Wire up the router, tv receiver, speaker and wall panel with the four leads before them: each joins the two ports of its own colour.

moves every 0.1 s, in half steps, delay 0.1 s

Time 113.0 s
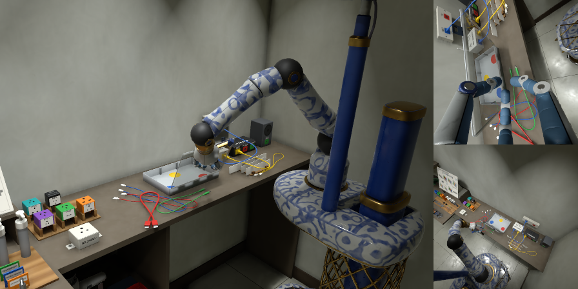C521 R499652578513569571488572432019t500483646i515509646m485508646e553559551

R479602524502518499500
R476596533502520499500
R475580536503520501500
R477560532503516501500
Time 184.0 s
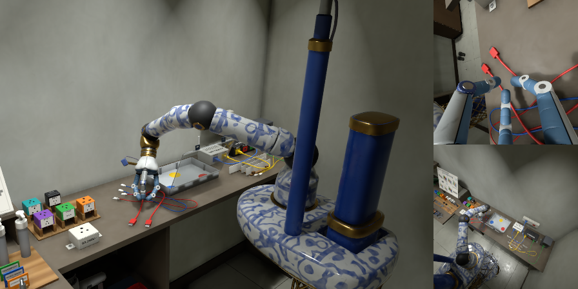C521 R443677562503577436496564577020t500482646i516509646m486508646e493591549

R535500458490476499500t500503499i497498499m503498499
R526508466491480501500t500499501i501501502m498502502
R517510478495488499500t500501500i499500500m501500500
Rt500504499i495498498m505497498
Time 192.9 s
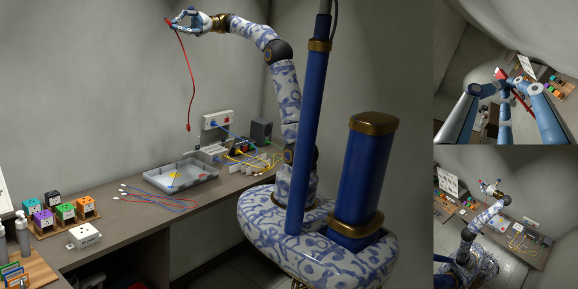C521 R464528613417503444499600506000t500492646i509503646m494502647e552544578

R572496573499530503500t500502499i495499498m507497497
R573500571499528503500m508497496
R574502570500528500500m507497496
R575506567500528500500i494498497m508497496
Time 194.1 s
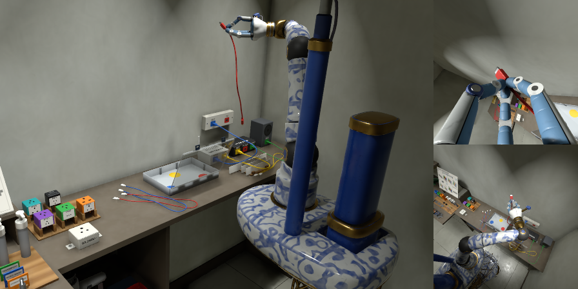C521 R517534661400507505507600505000t500492646i509504647m494502647e571541578

R577522554497518490500t500504498i492497496m510495494
R566520544498514492500t500502499i494498497m508497496
R552516536499510494500i495499498
R539512526499508494500
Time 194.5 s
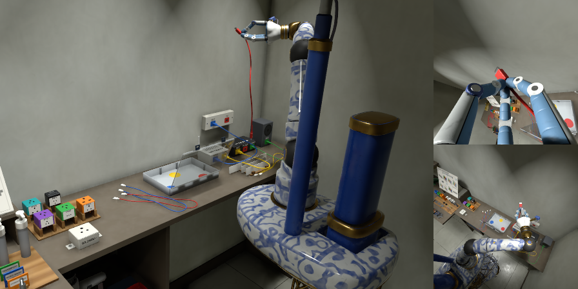C521 R532539672402513515514599502001t500492646i509504647m493502648e575545584

R529510518499506494500
R515504510
R505500504500502500500
hold
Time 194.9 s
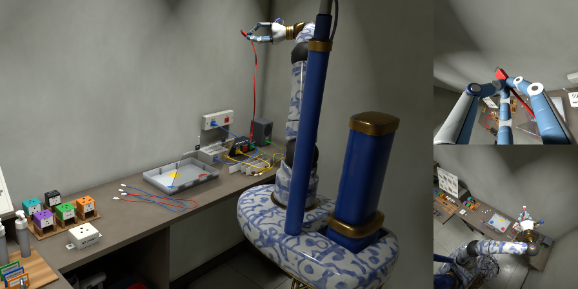C521 R536540674403516518516599501001t500492646i510504647m493503648e576546586

hold
hold
hold
hold
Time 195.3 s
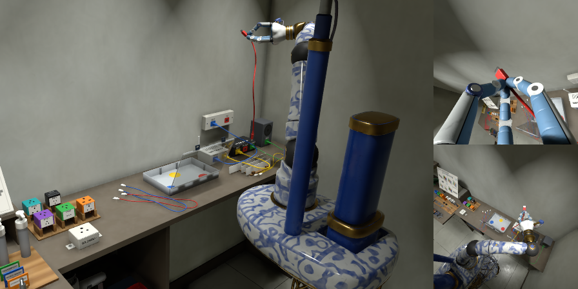C521 R536540674403516518516599501001t500492646i510504647m493503648e576546585

hold
hold
hold
hold
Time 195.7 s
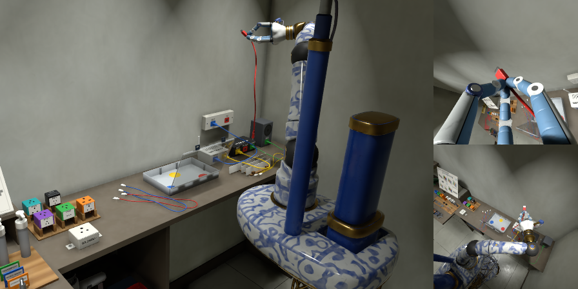C521 R536540674403516518516599501001t500492646i510504647m493503648e576546585

hold
hold
hold
B500496500
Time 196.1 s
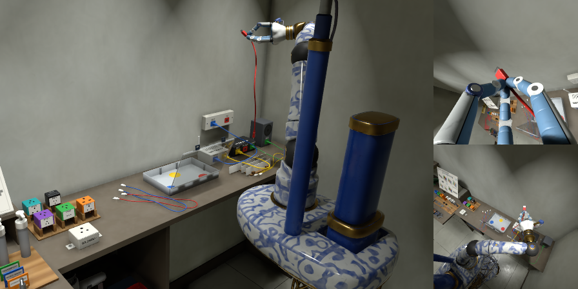C521 R536540674403516518516599501001t500492646i510504647m493503648e576546585

B501488500
B502477500
R502502503 B503467500
B503460500
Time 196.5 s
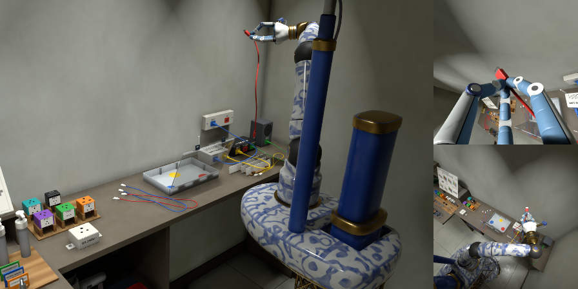C521 R543540681403516518516599501001t500492646i510504647m493503648e583546592

B503455500
B504451501
B504450501
B504452500
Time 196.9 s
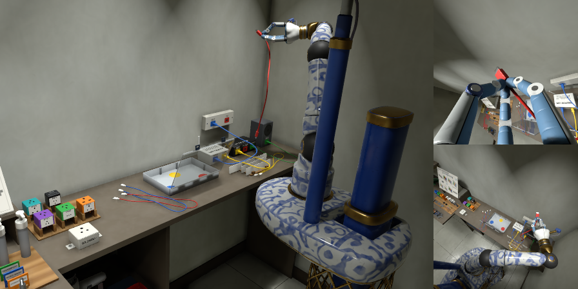C521 R558540696403516518516599501001t500492646i510504647m493503648e598546606

B503457500
B503463500
B502471500
B501481500
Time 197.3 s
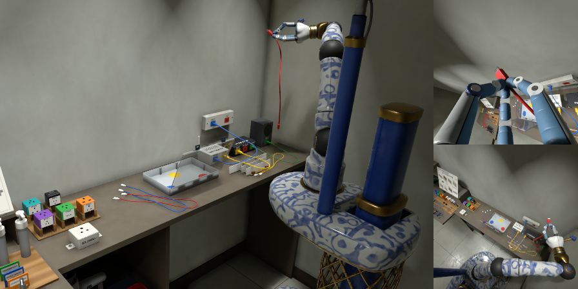C521 R570540708403516518516599501001t500492646i510504647m493503648e610546618

B501491500
hold
hold
hold
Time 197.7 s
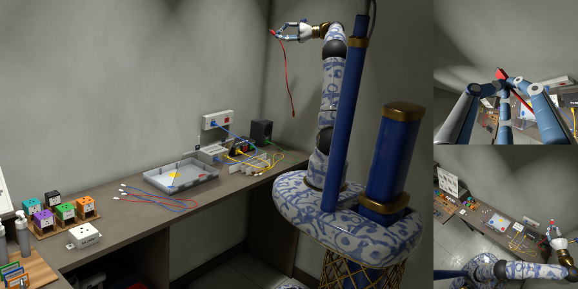C521 R571540709403516518516599501001t500492646i510504647m493503648e611546620

hold
hold
hold
hold
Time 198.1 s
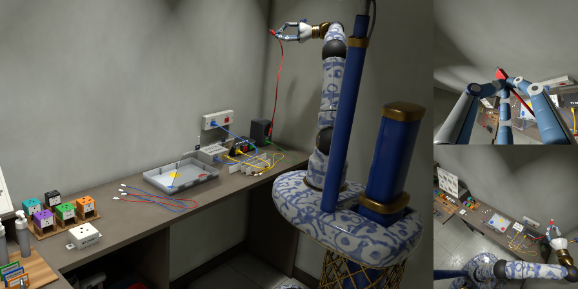C521 R571540709403516518516599501001t500492646i510504647m493503648e611546620

hold
hold
hold
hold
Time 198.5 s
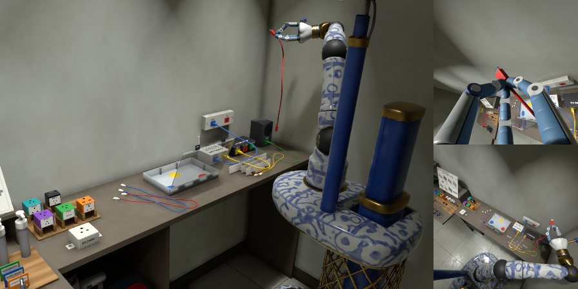C521 R571540709403516518516599501001t500492646i510504647m493503648e611546620

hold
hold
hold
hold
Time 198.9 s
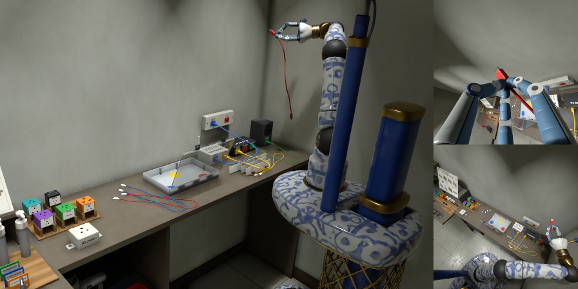C521 R571540709403516518516599501001t500492646i510504647m493503648e611546620

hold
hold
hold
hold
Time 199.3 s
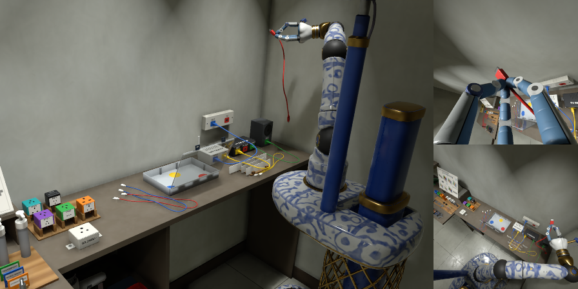C521 R571540709403516518516599501001t500492646i510504647m493503648e611546620

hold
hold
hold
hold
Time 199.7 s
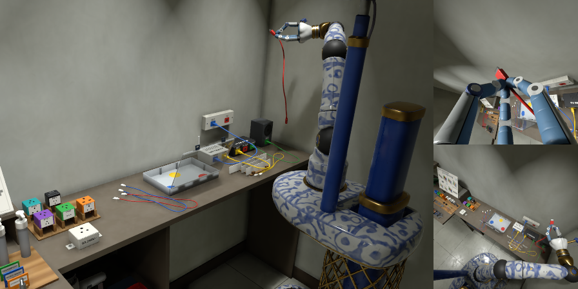C521 R571540709403516518516599501001t500492646i510504647m493503648e611546620

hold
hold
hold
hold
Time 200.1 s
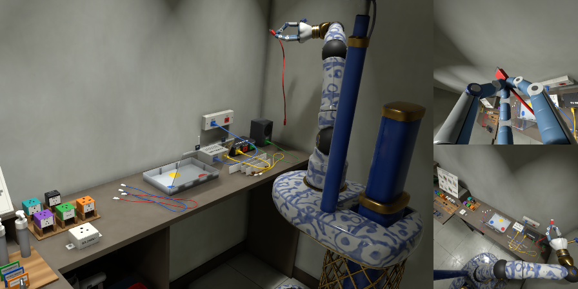C521 R571540709403516518516599501001t500492646i510504647m493503648e611546620

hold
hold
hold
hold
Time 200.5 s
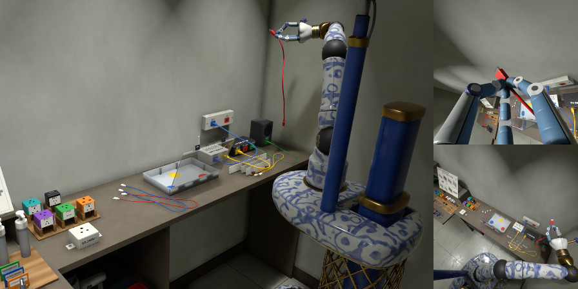C521 R571540709403516518516599501001t500492646i510504647m493503648e611546620

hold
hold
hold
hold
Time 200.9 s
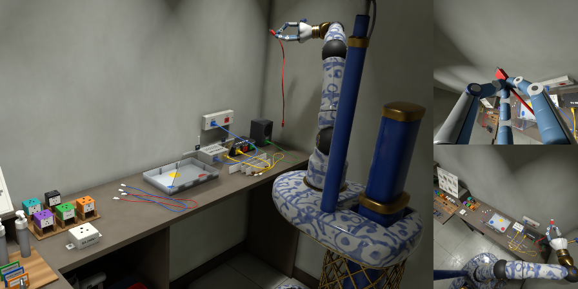C521 R571540709403516518516599501001t500492646i510504647m493503648e611546620

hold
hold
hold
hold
